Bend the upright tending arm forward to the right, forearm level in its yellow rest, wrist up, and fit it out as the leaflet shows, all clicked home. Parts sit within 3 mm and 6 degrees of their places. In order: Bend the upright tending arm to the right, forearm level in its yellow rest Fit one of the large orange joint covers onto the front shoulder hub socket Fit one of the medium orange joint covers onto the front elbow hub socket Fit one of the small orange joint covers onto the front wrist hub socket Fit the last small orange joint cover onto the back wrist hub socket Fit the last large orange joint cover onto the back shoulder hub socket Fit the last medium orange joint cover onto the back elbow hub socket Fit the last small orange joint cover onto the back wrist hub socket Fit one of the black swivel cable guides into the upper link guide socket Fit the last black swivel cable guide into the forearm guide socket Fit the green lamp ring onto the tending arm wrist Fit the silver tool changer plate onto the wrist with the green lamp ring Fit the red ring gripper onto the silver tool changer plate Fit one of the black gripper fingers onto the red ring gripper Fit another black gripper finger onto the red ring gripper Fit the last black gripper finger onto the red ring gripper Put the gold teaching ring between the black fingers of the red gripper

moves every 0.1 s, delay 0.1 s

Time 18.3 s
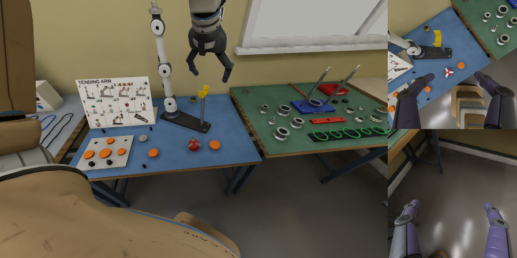C548 R669624259561576524538498407126t500426646i500574647e636548193 L509546354516587546592505460077t500550646i500456647e444482305 E528547

L467480537518495495500t500503500i500502500
L467481536518494495500t500498500i500512499
L469482534517494495500i500501500e475508508
L470481534517494495500t500495500
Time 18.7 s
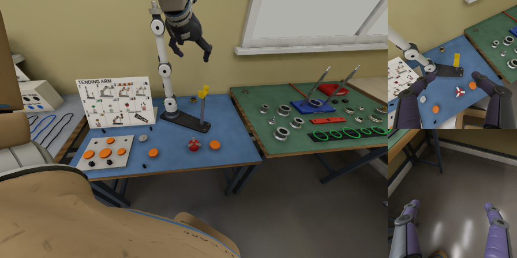C548 R669624259561576524538498407126t500426646i500574647e636548193 L496537371518571568595506469068t500547646i500462646e431483307 E528547

L469482535517493495500t500496500
L469482535517492495500e482514511
L469483535517492496500e484515513
L469484535517492496500e487514511
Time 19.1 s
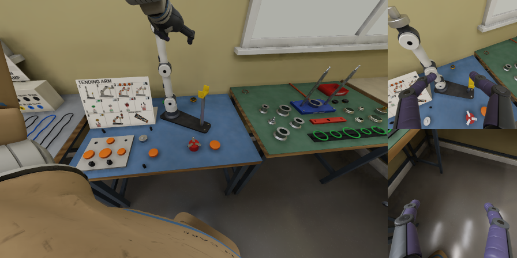C548 R670624259561576524538498407126t500426646i500574647e636548193 L484529386514551585598505480066t500542646i500460647e423488310 E528547

L468484535517491496500e487518513
L468484535516491496500e489520515
L468485535516490496500e490521515
L470487530514491497500e490522514
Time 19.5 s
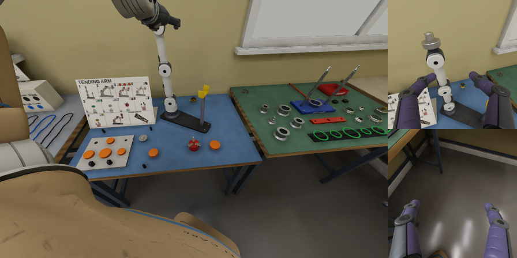C548 R670624259561576524538498407126t500426646i500574647e636548192 L470522402505530595600503494066t500542646i500460647e417496316 E528547

L475491522510494498500e491518510
L485494512506496498500
L494497503
L499499499501500500500
